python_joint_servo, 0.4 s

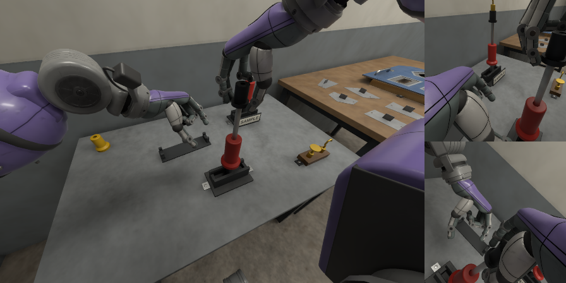R joints 10 106 64 140 101 -78 51, 377 -199 287, 0 0 -100, 97 25 0, 36, tips 15 21 124, 24 72 125, 6 72 125, -10 40 66. L joints 117 26 -75 110 87 -53 49, 432 -134 196, -39 -42 -82, -70 71 -3, 44, tips 15 -6 124, 15 -87 125, 6 -44 74, -10 -40 66. Torso joints 304. Base. Camera 189 -39 426, 61 -33 -72, -48 -88 0
right.servo_j([0.180, 1.853, 1.110, 2.437, 1.761, -1.355, 0.895])
right.gripper.move(0.036)
right.move_thumb(0.015, 0.021, 0.124)
right.move_index(0.024, 0.072, 0.125)
right.move_middle(0.006, 0.072, 0.125)
right.move_ring(-0.010, 0.040, 0.066)
left.servo_j([2.042, 0.455, -1.310, 1.912, 1.523, -0.923, 0.848])
left.gripper.move(0.044)
left.move_thumb(0.015, -0.006, 0.124)
left.move_index(0.015, -0.087, 0.125)
left.move_middle(0.006, -0.044, 0.074)
left.move_ring(-0.010, -0.040, 0.066)
torso.move(0.304)
base.move(0.000, 0.000, 0.000)

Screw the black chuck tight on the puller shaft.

right.servo_j([0.182, 1.849, 1.109, 2.438, 1.761, -1.358, 0.892])
right.gripper.move(0.032)
right.move_thumb(0.015, 0.025, 0.124)
right.move_index(0.024, 0.068, 0.125)
right.move_middle(0.006, 0.067, 0.125)
left.move_index(0.015, -0.088, 0.126)
left.move_ring(-0.010, -0.041, 0.065)
